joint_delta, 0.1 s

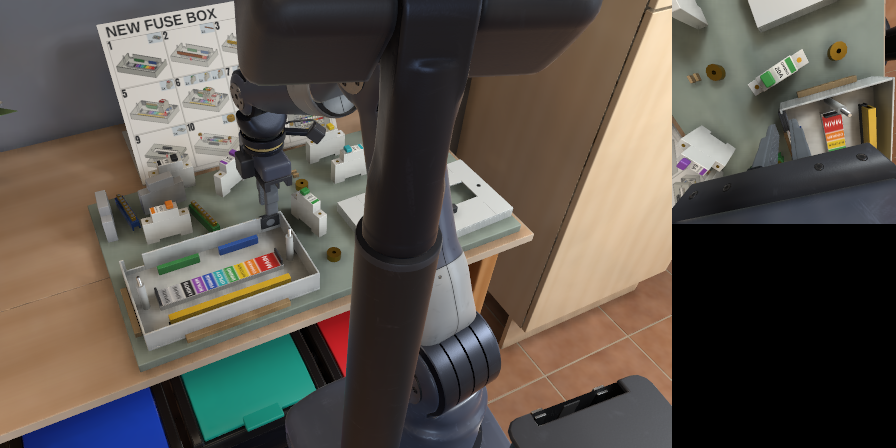R joints -13 29 90 -1 61 97, 481 95 87, 0 -1 -100, -100 -10 0, 18. Torso joints 523. Camera -290 292 806, 66 -28 -70, -36 -93 3

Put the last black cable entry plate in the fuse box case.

R480487442500571450505
